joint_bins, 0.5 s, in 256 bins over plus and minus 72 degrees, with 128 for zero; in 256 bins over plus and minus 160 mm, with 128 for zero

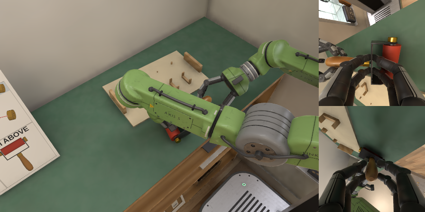R joints -26 -31 28 105 63 -71 -154, 376 112 90, 29 80 -52, -89 2 -45, 22, tips 19 -19 146, 18 19 146, -18 19 147, -18 -19 146. L joints 20 -27 83 35 84 -142 -69, 404 192 51, -16 -54 -83, 29 77 -56, 0, tips 18 5 146, 18 -7 146, -18 -6 146, -18 6 146. Torso joints 803. Base. Camera 118 552 712, 44 -41 -80, -67 -74 1

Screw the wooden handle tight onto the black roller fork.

128 129 127 129 128 126 114 13 128 135 128 128 122 128 128 122 128 128 133 128 128 128 128 128 128 128 128 0 128 128 128 128 128 128 128 128 128 128 128 128 128 128 128 128
